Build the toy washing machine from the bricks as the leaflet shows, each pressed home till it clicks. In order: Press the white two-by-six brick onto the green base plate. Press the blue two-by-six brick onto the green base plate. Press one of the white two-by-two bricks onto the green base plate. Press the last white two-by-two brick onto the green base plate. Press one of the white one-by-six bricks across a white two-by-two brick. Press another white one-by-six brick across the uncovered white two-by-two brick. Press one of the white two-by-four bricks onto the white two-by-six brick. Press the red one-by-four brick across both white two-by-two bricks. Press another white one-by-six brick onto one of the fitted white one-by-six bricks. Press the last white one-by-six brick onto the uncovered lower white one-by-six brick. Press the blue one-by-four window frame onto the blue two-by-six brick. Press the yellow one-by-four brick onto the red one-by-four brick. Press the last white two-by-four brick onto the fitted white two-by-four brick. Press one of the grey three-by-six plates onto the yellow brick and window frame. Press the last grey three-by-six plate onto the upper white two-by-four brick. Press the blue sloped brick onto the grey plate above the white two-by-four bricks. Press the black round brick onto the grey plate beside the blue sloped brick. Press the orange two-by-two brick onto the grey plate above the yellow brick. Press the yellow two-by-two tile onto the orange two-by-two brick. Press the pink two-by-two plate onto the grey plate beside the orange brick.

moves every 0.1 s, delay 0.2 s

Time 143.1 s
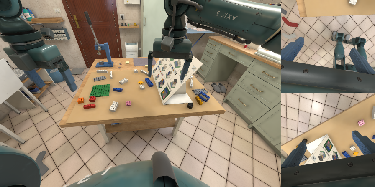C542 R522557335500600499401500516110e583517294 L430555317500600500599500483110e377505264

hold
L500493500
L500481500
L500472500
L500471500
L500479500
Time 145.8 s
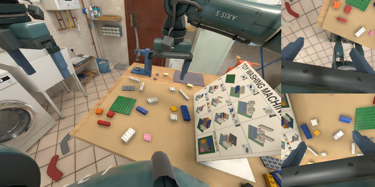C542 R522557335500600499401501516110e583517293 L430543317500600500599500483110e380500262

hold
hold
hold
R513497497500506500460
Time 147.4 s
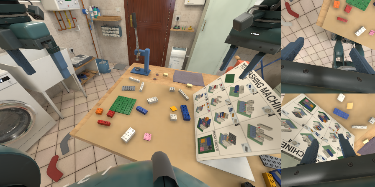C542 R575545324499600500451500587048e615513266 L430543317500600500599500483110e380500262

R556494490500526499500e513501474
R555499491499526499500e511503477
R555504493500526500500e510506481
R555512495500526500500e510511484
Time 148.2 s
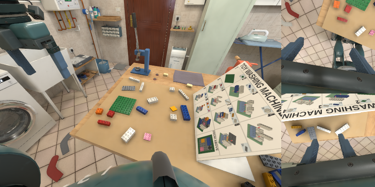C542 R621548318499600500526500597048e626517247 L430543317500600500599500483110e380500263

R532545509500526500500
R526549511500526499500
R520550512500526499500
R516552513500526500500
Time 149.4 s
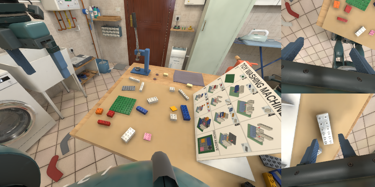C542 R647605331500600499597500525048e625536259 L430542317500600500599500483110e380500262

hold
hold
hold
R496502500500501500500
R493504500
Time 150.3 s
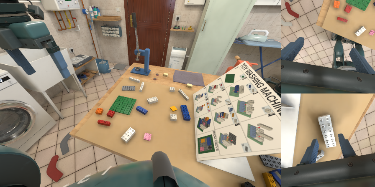C542 R645607331500600500597500523048e625537260 L430542317500600500599500483110e380500262

R500517500
R500516500
R500513500
R500511500
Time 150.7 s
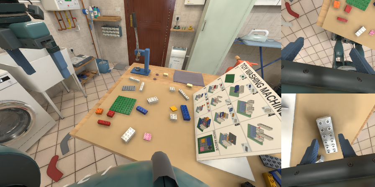C542 R645614331500600500597500523048e625540261 L430542317500600500599500483110e380500262

R500507500
R500505500
hold
hold
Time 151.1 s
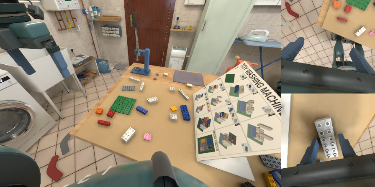C542 R645618331500600500597500523048e624542262 L430542317500600500599500483110e380500262

R500499500500500500460
R500500500500500500460
R500500500500500500460
R500500500500500500462
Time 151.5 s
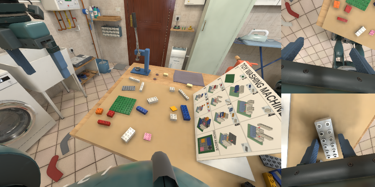C542 R645619331500600500597500523043e624542262 L430542317500600500599500483110e380500262

hold
hold
R500498500
R500486500e501490498 Le500500501
R500472500
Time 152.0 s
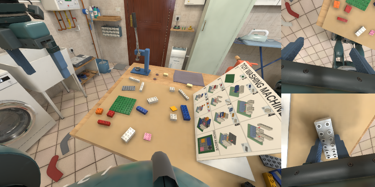C542 R645619331500600500597500523031e624542262 L430542317500600500599500483110e380500262

R500457500500498500500
R500449499500495500500
R500444500500494500500
R500443500500493500500
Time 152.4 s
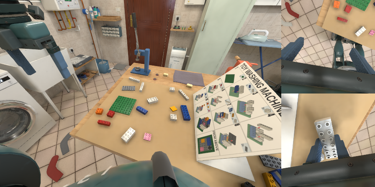C542 R645608331500600500597500524031e625537260 L430543317500600500599500483110e380500263

R499444500500493500500
R498444500499494500500
R496444501499494500500
R493445502500493500500
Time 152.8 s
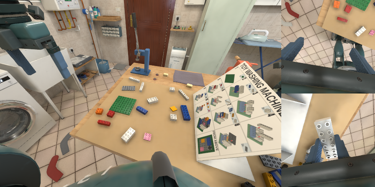C542 R645584331500600501594500533031e625529258 L430543317500600500599500483110e380500263

R488446502500493500500e490477507
R483447503500494500500e487473508
R476450505500494500500e486475510
R470454507500493500500
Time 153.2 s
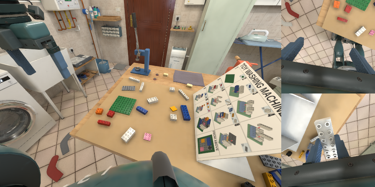C542 R642561332500600500591500542031e622521260 L430543317500600500599500483110e380500263

R463461509499493500500
R457467510500494500500
R451476511500494500500
R448483511500493500500
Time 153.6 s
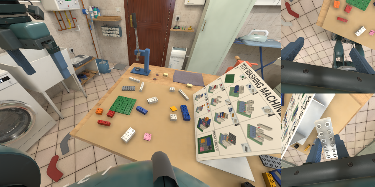C542 R630541334500600500586500551031e616511265 L430543317500600500599500483110e380500263

R446492512500493500500
R445498513500493501500
R446504513500494501500
R446510513500494500500
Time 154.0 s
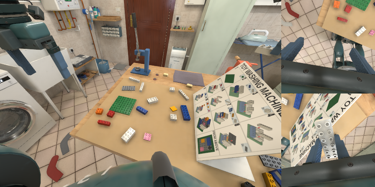C542 R608533339501600500581500559031e610507269 L430543317500600500599500483110e380500263

R449518512500493500500e487500513
R452525511500493500500
R458534509500494501500
R464542508500494501500
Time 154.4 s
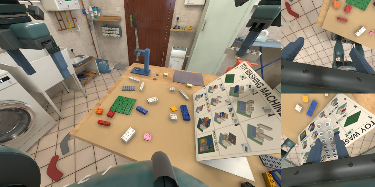C542 R586537344501600500575500566031e604506275 L430543317500600500599500483110e380500263

R472547507501493501500
R479551506501493500500
R486553504500494500500
R490554502500494500500e503519506
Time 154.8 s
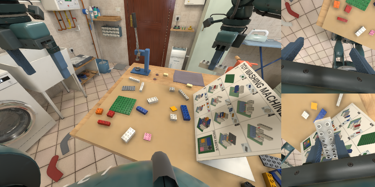C542 R570554347500600500568500573031e602511280 L430543317500600500599500483110e380500263

R495546501500494500500
R498535500500496500500
R499520500500498500500
hold
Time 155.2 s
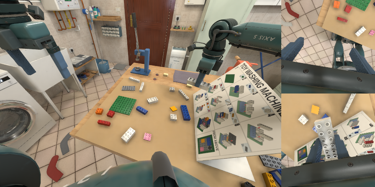C542 R565576348500600500561500579031e603519283 L430543317500600500599500483110e380500263

R500500500
hold
hold
hold
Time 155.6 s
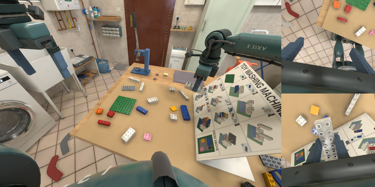C542 R565581348500600500560500580031e603522283 L430543317500600500599500483110e380500263

B499501500
B499505500
B500509500
B500514500
B499519500
B499524499
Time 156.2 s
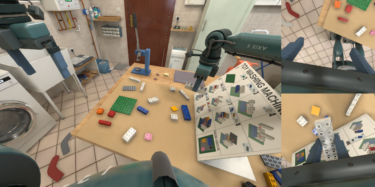C542 R565581349500600500560500580031e603522284 L430543317500600500599500483110e380500263

B499528499
B499531500
B499533500
B499535500
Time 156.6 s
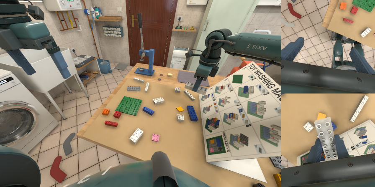C542 R565581348500600500560500580031e603522283 L430543317500600500599500483110e380500263

B498537499
B498538499
B499539499
B499538500
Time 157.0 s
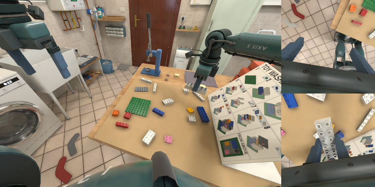C542 R565581348500600500560500580031e603522283 L430543317500600500599500483110e380500263

B499537500
B498534500
B499532500
B499529500
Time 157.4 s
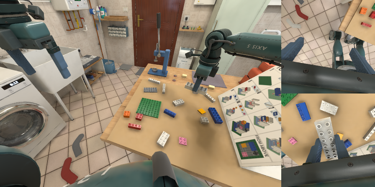C542 R565581348500600500560500580031e603522283 L430543317500600500599500483110e380500262

B499526499
B499522499
B499518500
B500513500
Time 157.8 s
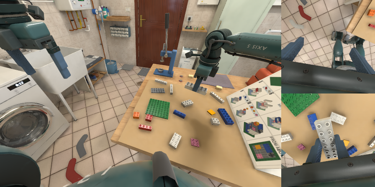C542 R565581348500600500560500580031e603522283 L430543317500600500599500483110e380500262

B500507500
hold
hold
hold
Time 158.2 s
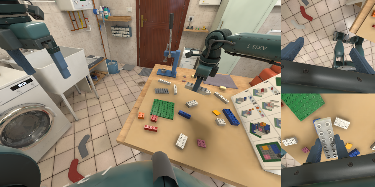C542 R565581348500600500560500580031e604522283 L430543317500600500599500483110e380500263

hold
R498501501
R491508503500497500500
R481516506500494500500
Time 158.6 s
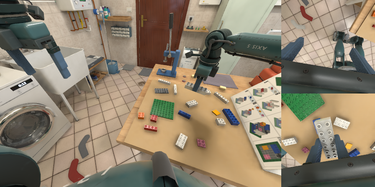C542 R565581348500600500560500580031e603522283 L430543317500600500599500483110e380500263

R471525509500492500500
R464531512500490500500
R462534513501489500500
R461534512501488500500
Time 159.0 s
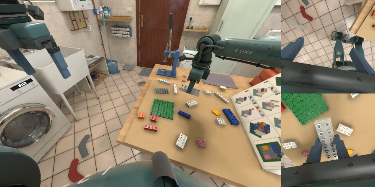C542 R558587351500600500554500584031e599525288 L430543317500600500599500483110e380500263

R462535512500488500500
R464535512500489500500
R471531509500491500500
R480525506501493500500
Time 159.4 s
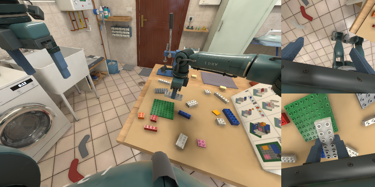C542 R542602356500600500539500592031e586533296 L430543317500600500599500483110e380500263

R490514503501496501500
hold
hold
hold
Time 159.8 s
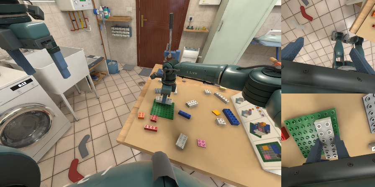C542 R532612358500600500529500596031e577540300 L430543317500600500599500483110e380500263

R501501498
R503503497
R503507498
R501510499
